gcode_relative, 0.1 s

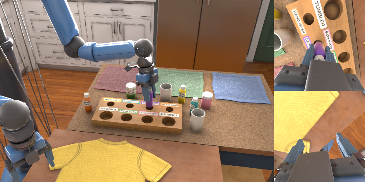R 533 -123 907, 0 0 -100, 0 -100 0, 94. L 484 418 895, 17 2 -99, 16 -99 1, 31. Base. Camera 1111 -221 1541, -61 55 -57, 67 74 -1

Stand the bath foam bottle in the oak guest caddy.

T2 G91 G1 X0.0 Y0.5 Z-2.4 A0.0 B0.0 C0.0 S28.0
